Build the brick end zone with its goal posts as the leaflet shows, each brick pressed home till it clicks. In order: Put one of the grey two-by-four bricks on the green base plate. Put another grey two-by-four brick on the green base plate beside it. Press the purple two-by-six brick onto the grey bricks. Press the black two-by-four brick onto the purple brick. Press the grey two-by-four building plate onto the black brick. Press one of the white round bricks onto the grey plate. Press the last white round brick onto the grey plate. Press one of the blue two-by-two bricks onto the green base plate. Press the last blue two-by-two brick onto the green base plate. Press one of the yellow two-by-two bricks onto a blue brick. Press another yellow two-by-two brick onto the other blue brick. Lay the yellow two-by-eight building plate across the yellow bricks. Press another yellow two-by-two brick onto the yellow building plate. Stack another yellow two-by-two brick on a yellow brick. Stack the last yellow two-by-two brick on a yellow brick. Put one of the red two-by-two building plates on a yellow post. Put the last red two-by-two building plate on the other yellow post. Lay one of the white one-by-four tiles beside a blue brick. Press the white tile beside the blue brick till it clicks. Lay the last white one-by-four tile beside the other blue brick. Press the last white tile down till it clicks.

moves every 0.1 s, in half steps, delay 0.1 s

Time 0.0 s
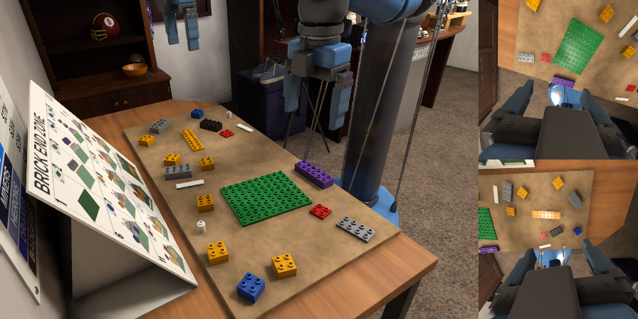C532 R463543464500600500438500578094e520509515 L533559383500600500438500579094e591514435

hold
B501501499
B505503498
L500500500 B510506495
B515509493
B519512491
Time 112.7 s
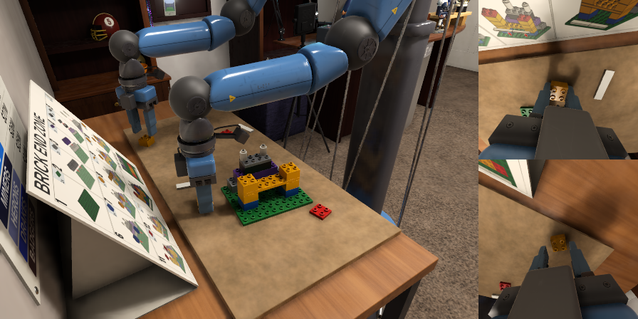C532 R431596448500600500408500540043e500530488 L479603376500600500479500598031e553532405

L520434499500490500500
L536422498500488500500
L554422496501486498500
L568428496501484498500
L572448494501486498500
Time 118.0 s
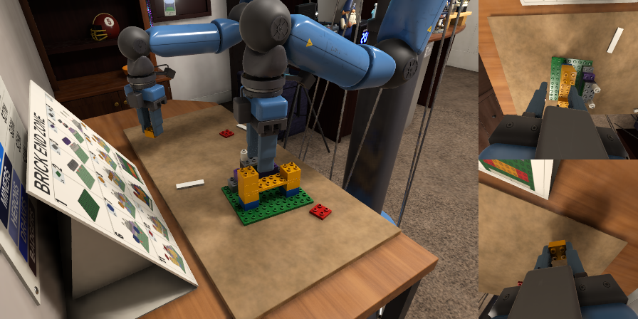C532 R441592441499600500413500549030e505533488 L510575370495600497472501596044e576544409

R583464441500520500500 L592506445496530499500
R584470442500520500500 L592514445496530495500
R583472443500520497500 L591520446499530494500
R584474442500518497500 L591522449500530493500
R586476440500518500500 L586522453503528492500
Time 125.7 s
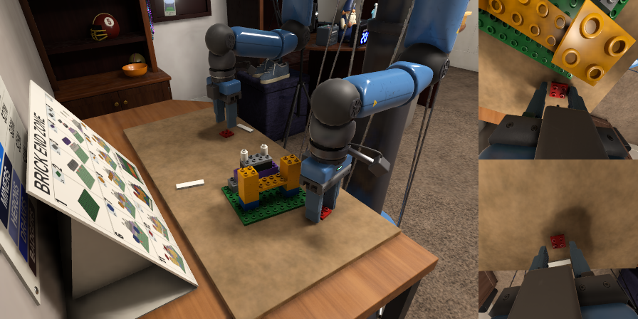C532 R488596457500600500436500577043e544548513 L538605369500600500573500568044e599548421

L500500500500500500460
L500500500500500500460
L500500500500500500460
hold
L502498501500500500460
hold
L500500500
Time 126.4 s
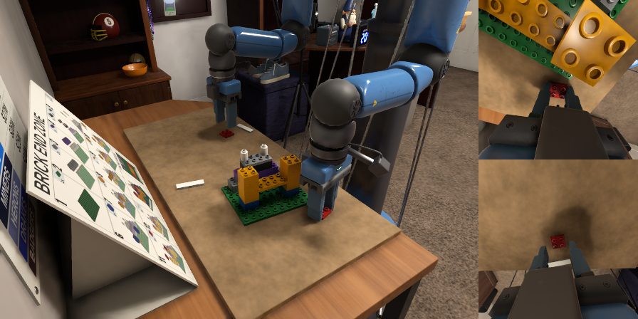C532 R488596457500600500436500577043e544548513 L538605369500600500573500568031e599548421

hold
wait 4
L499476502500502500500
L494450501500508500500
L484430501500514500500
L471418504500518500500
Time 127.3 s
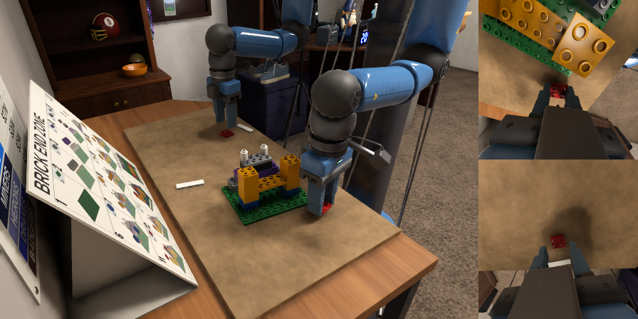C532 R488596457500600500436500577043e544548513 L537600369500600500575500566031e598548421

L447420509500520500500
L428430513500522500500
L410446513499522502500
L403462513500520503500
L409476515502518501500
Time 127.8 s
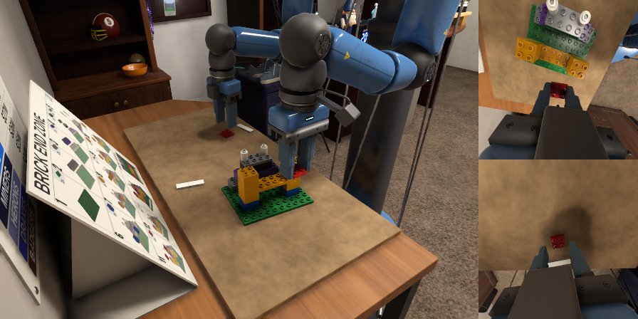C532 R488596457500600500436500577043e544548513 L521580372499600499586501551031e586546413

L425486513501516498500
L447496509501512498500
L467504506
L483510503500502500500
L497514500
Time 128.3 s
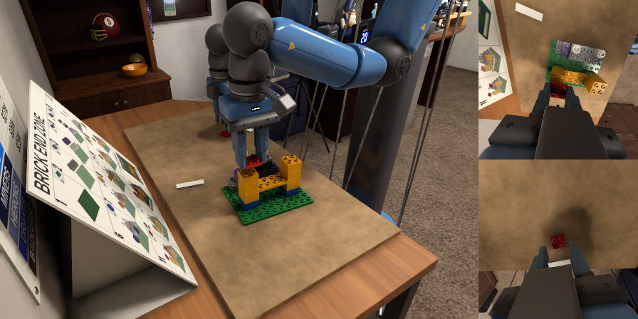C532 R488596457500600500436500577043e544548513 L504577374500600500592500540031e572542409

L503512500
hold
L500502500
hold
hold
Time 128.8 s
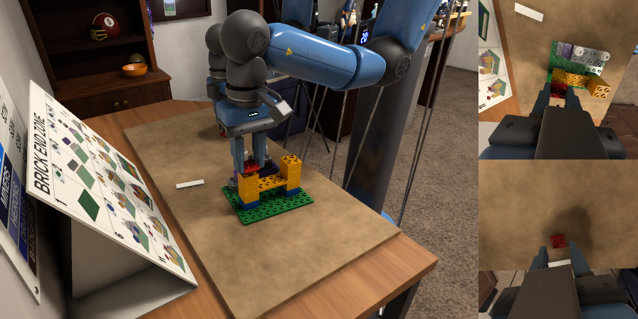C532 R488596457500600500436500577043e544548513 L503580375500600500592500539031e572542409

hold
L499506502
L498514503
L498512503
L498504503
L499502504
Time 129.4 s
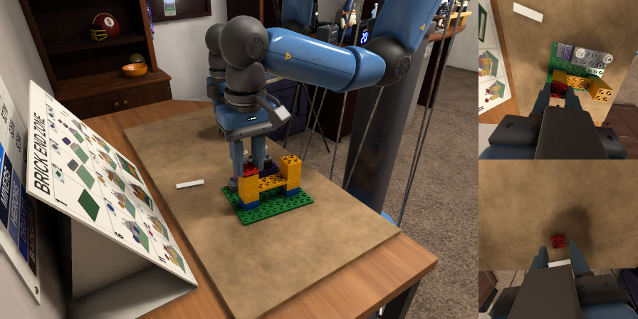C532 R488596457500600500436500577043e544548513 L502582375500600500592500539031e572542409

L499506504
L499516502
L499526502
L499524502
hold
